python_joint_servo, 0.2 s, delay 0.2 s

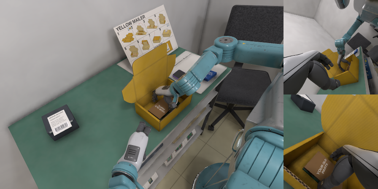R joints 96 -3 -92 94 45 -93 97, 505 96 841, 0 0 -100, 100 -2 0, 84, tips 15 -3 124, 21 96 126, 4 96 125. L joints 5 41 47 121 118 -86 -43, 384 332 969, 32 -56 -77, -39 66 -64, 46, tips 15 -16 125, 22 -77 125, 4 -77 125. Torso joints 190. Base. Camera 181 507 1471, 51 -45 -73, -71 -70 -6
right.servo_j([1.673, -0.047, -1.604, 1.633, 0.787, -1.632, 1.688])
right.gripper.move(0.084)
right.move_thumb(0.015, -0.003, 0.124)
right.move_index(0.021, 0.096, 0.126)
right.move_middle(0.004, 0.096, 0.125)
left.servo_j([0.084, 0.710, 0.821, 2.110, 2.060, -1.507, -0.743])
left.gripper.move(0.046)
left.move_thumb(0.015, -0.016, 0.125)
left.move_index(0.022, -0.077, 0.125)
left.move_middle(0.004, -0.077, 0.125)
torso.move(0.190)
base.move(0.000, 0.000, 0.000)

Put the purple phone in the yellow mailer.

right.servo_j([1.813, 0.098, -1.510, 1.811, 0.931, -1.622, 1.529])
right.gripper.move(0.078)
right.move_thumb(0.015, 0.002, 0.125)
right.move_index(0.021, 0.093, 0.126)
right.move_middle(0.004, 0.095, 0.125)
left.servo_j([0.084, 0.710, 0.818, 2.112, 2.058, -1.505, -0.742])
left.move_thumb(0.015, -0.016, 0.124)
left.move_middle(0.004, -0.078, 0.126)
